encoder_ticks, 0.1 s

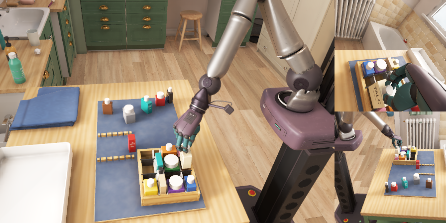R joints 41 42 45 122 30 0 -82, 475 67 148, 0 0 -100, 76 65 0, 16, tips 15 32 124, 24 63 125, 6 63 125, -11 43 56, -22 42 51. Torso joints 811. Base. Camera 707 745 872, -17 -76 -63, -98 17 6
2518,2528,2559,3440,2393,2045,1113,16,15,32,124,24,63,125,6,63,125,-11,43,56,-22,42,51,811,0,0,2048

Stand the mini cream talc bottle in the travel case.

2532,2547,2574,3448,2378,2018,1100,1,16,48,119,23,55,123,6,54,121,-11,44,55,-21,42,52,811,0,0,2048
